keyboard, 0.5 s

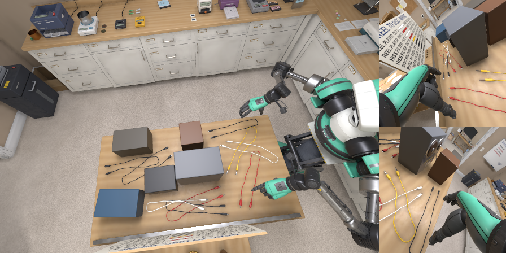R 324 909 497, 0 100 0, -99 0 -12, 96, tips 15 -12 123, 21 106 124, 4 106 125, -13 107 122, -28 104 102. L 316 882 86, -6 100 2, 96 5 27, 72, tips 15 12 123, 15 -106 124, 6 -44 75, -10 -40 67, -21 -39 59. Base. Camera 1110, -5 90 43, 100 5 0

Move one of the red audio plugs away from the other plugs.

L> d14 f10 s58 i12 q14 j2 x1
